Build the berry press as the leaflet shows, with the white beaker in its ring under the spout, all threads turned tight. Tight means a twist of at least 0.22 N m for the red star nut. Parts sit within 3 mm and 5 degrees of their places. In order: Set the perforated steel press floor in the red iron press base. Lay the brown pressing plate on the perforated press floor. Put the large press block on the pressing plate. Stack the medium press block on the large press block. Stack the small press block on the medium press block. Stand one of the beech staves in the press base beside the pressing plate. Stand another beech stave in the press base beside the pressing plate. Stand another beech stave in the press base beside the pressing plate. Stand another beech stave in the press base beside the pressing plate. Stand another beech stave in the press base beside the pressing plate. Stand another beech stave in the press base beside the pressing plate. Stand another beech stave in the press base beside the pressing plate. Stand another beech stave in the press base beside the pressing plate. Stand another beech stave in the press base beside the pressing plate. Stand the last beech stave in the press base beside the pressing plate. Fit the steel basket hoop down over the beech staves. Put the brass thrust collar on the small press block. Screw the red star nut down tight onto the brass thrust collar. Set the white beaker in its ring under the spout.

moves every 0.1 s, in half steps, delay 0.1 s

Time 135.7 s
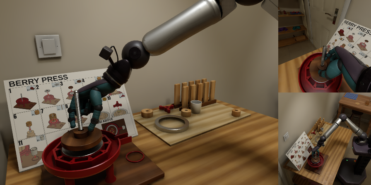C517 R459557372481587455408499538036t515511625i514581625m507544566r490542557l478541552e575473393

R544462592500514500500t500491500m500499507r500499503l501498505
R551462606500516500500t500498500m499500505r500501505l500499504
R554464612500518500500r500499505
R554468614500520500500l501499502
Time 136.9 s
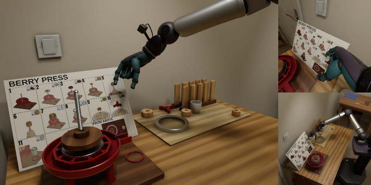C517 R487545434465587465428500570050t515502625i515591625m506543574r490540566l479539560e603473401

R554512614500522500500
R555520611500522500500
R555530609500522500500
R553542606500524500500e513544523
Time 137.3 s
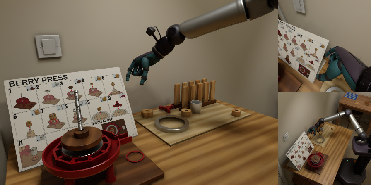C517 R495548452461587469437500578050t515502625i515591625m506543574r490540566l479539560e607477404

R550556600500522500500
R545572589500522500500
R539584579500520500500
R531596563502516499500
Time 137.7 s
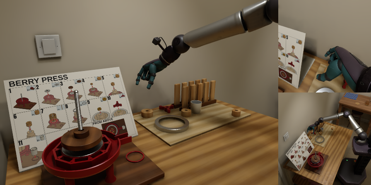C517 R504562470457587474449501586050t515502625i515591625m506543574r490540566l479539560e608487409

R524602546503512501500
R515596528503508501500
R508580514
R504558505
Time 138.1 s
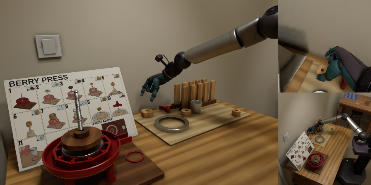C517 R506577476456587476452500588050t515502625i515591625m506543574r490540566l479539560e607498412

R503540501
R502522499
hold
hold
